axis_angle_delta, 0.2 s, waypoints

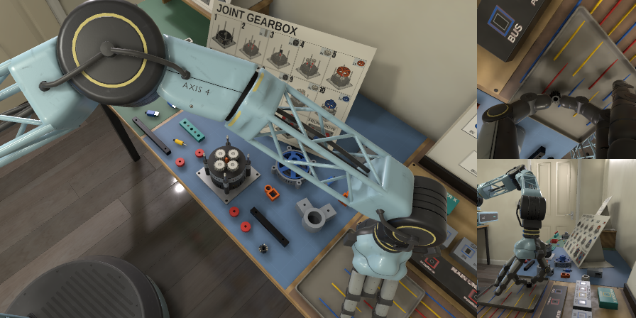R 603 -640 20, -7 -3 -100, -91 -42 8, 13, tips 0 -21 158, 30 108 170, 0 16 160, -30 107 170. Camera 331 -525 746, 41 31 -86, 58 -82 -2

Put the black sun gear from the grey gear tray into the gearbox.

position: 0.0 0.0 0.7; gripper: 0.0; thumb: 0.0 0.4 -0.2; index: 0.0 0.0 0.0; middle: 0.0 -0.6 -0.3; ring: 0.0 -0.8 0.5
